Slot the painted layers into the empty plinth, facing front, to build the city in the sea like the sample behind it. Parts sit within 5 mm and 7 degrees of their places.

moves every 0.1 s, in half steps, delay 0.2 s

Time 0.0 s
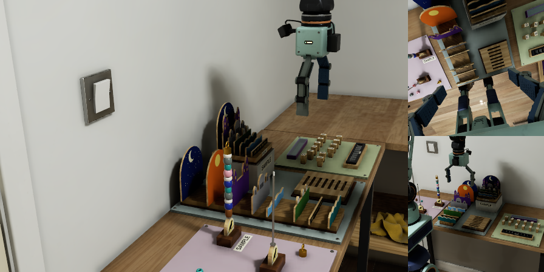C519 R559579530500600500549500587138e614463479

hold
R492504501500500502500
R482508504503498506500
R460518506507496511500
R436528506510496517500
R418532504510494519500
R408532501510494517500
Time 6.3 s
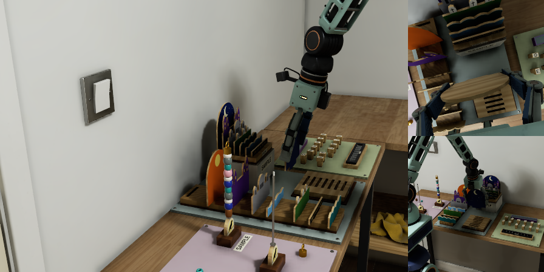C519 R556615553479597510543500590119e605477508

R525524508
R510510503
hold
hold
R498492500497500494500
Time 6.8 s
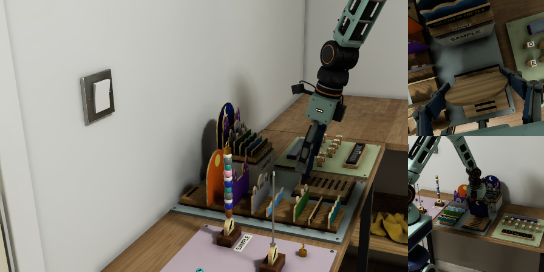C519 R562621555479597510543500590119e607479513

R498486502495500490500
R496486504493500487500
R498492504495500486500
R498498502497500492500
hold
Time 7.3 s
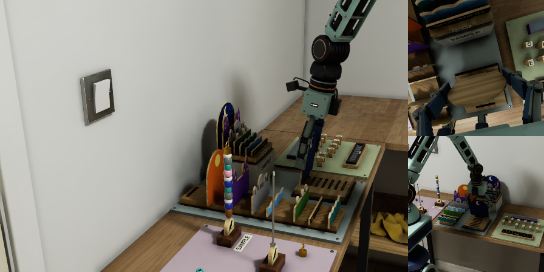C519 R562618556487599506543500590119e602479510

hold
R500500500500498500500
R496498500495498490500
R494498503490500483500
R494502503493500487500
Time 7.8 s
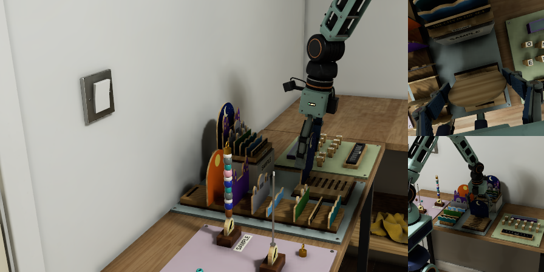C519 R562618556491599504542501591119e600480510

R498508502
R502508500
R502508500
R500508500
R500508500
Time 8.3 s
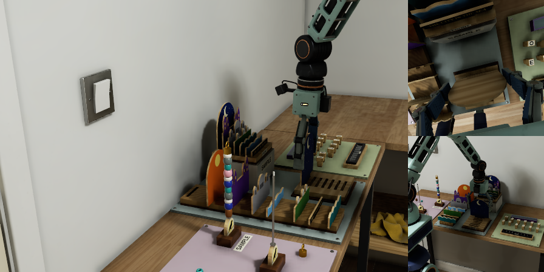C519 R561620556496600501542501591119e596483510

R500508500
R500506500
R500504500
hold
hold
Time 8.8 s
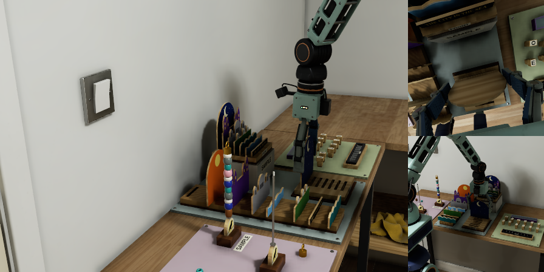C519 R561621556497600501542500591119e595484511

R500500500500500500500
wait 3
R500500500500500500510
hold
R500500500500500500511
hold
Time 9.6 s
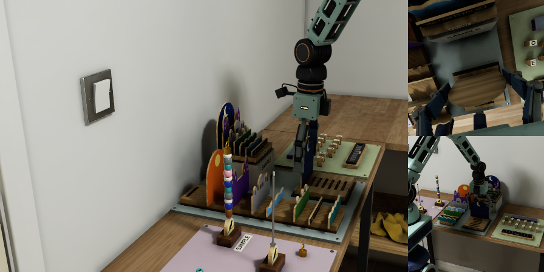C519 R561621556497600501542500591126e595483511

R500496500500500500508
R500484500
R498466500
R492442499
R482428498
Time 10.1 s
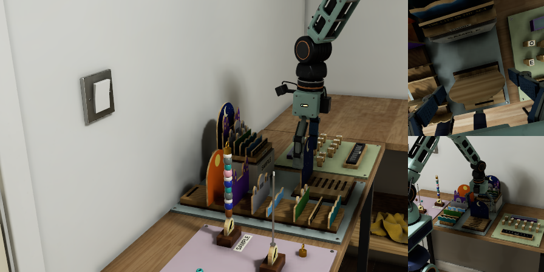C519 R561618556497600501542500591138e596482509

R469434489498500500500
R454448478
R438460464500500498500
R427470449500500496500
R420484439
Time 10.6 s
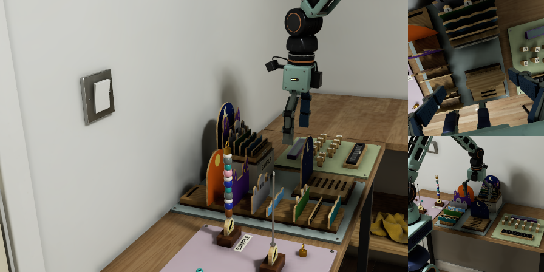C519 R553602553497600501542501591138e598476502

R418496438498502498500
R420506439
R422516441
R429526451500500500500
R438536462
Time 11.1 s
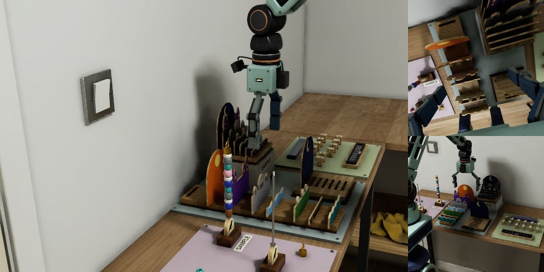C519 R529601535499600500543500590138e587479494

R456550478
R471560491
R484568500
R494562503
R500544502
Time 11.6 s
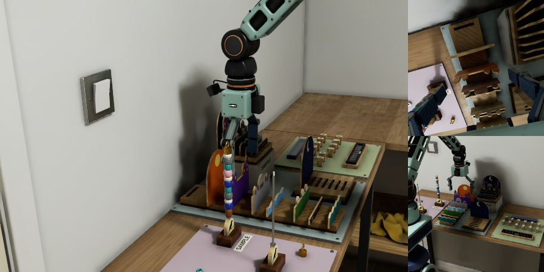C519 R518615529500600500543500590138e575489495

R500524502
R500510500500500500500
hold
hold
R502512502
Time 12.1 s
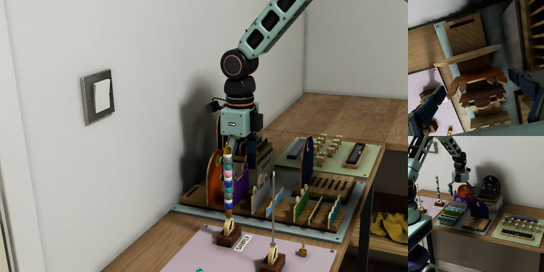C519 R517622530500600500543500590138e573492497

R502526502
R502530502
R500524502
R500516500
R500512500
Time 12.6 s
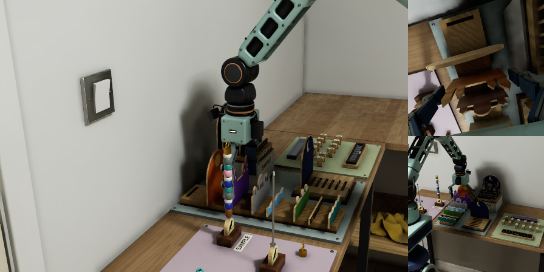C519 R518627530500600500543500590138e571495498

hold
hold
R500500500500500500473
R500500500
hold
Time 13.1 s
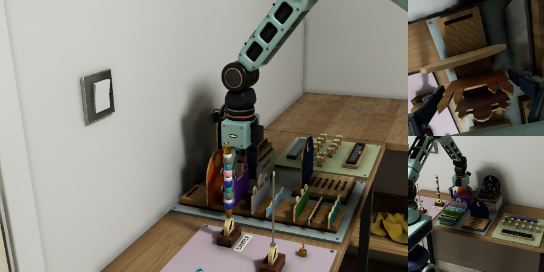C519 R518629530500600500543500590138e570496498

hold
hold
hold
R500498500
R500488500500500500491
R500476500
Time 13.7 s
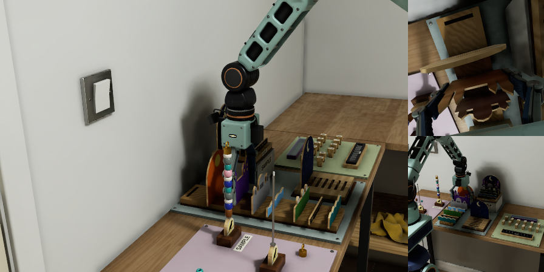C519 R518629530500600500543500590119e570496498

R500464500
R502454500
R514436499
R530422497
R554422495
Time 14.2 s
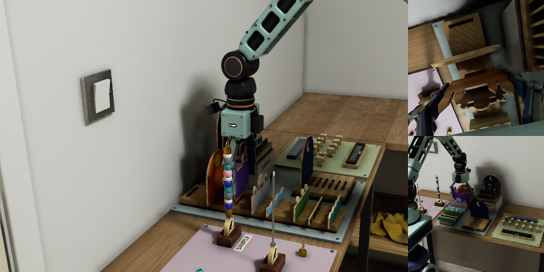C519 R518621530499600500543500590119e573492497

R573428491
R590442491
R598460493
R604480498
R609494506
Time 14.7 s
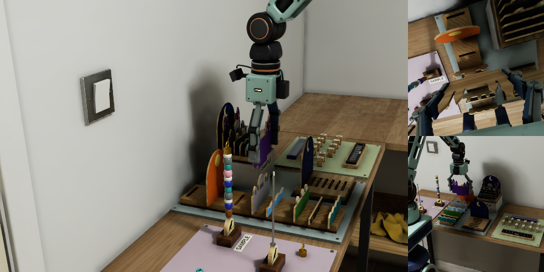C519 R537601528499600500543500590119e594473489

R604512520500498498500
R594526535
R580538555
R563546570
R539552577
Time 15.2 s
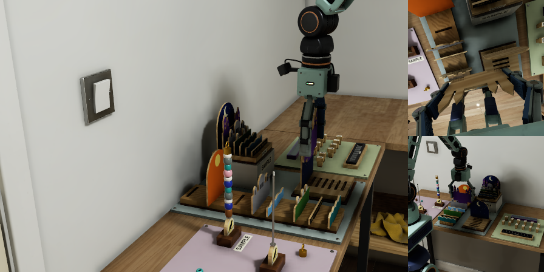C519 R564603534499600500542501591119e605469492

R515554569
R493558557
R478558540
R476546522502500500500
R485530507
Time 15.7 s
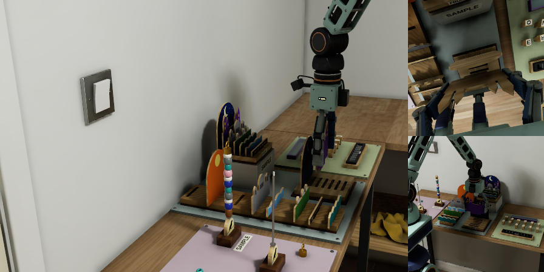C519 R570618552500600499543501591119e598480508

R492512503
hold
R500500500
hold
hold
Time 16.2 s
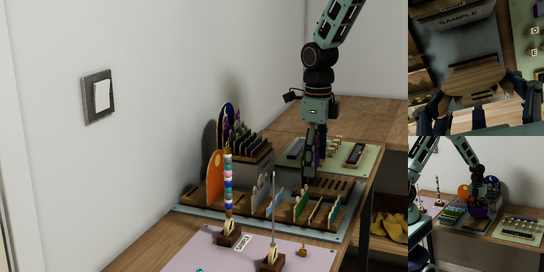C519 R567623554500600500542500591119e596483511

R500504498500502500500
R498508498
R498510500
R500510500
R500510500
R500510500
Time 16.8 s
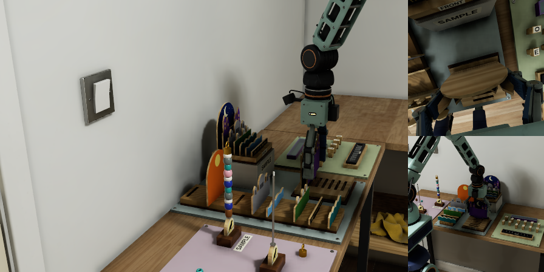C519 R567625554500600500543500590119e595484511

R500510500
R500512500
R500512500
R500508500
R500504500
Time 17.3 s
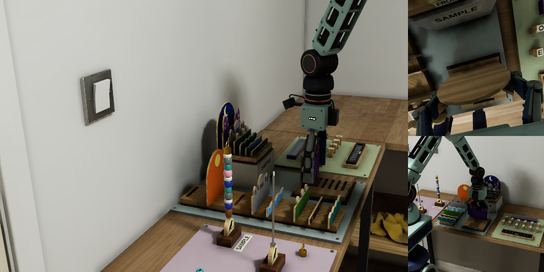C519 R567628554500600500543500590119e594486513

hold
hold
R500502500500500500510
hold
R500502500500500500511
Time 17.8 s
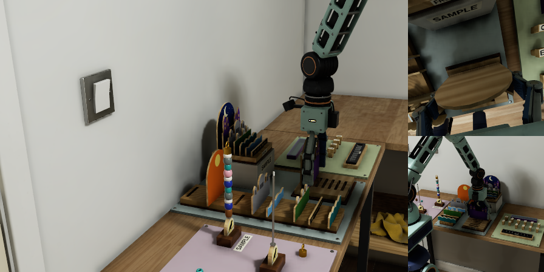C519 R567629554500600500543500590119e594486513

hold
R500492500500500500508
R500478500
R496454502
R491426507
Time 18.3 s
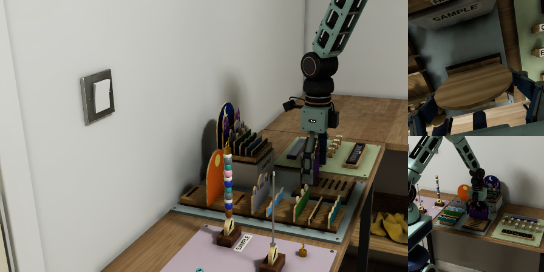C519 R567628554500600500543500590138e595485512

R483412508
R472414505
R461428494500500498500
R454448476
R444470457
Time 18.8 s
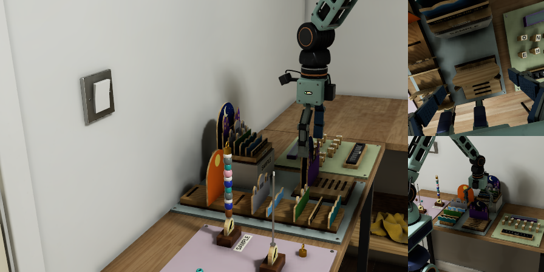C519 R562608555499600500543500590138e599476503

R436490438
R431510428
R429528428
R431542430
R433552434
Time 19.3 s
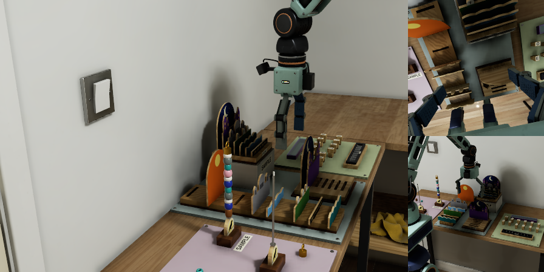C519 R545604540500600500543500590138e592476495

R444560443
R460564460
R478556476
R489540489
R498522496
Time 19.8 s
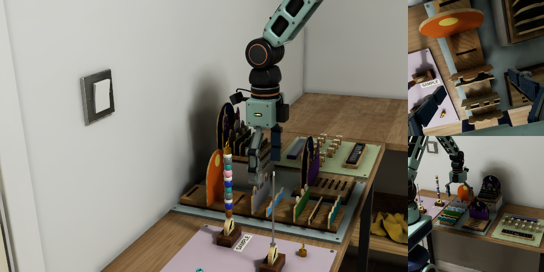C519 R531619525501600500543500590138e579485494

hold
R502502500
hold
hold
hold
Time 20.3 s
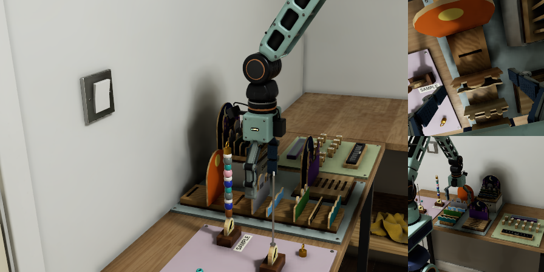C519 R530624524500600500543500590138e577487494

R500512502
R502526502
R502530500
R500526500
R500518500
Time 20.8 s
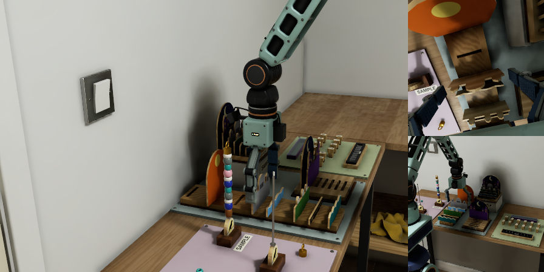C519 R530628524500600500543500590138e575489496

R500510500
R500504500
R500502500
R500500500500500502473
hold
